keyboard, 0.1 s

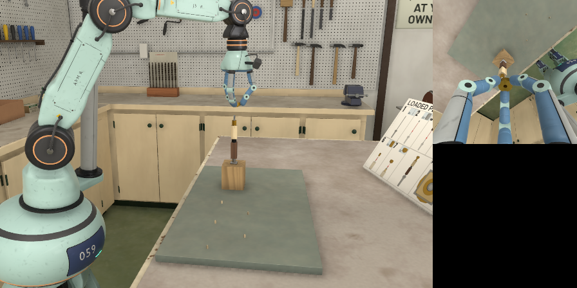R 60 180 1130, 1 100 0, -99 1 -10, 20, tips 0 -17 146, 16 9 146, -16 9 146. Base. Camera 1397, 0 27 96, 100 0 0

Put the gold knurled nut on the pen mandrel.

> a2 f2 w5 x15 middle -1 0 0
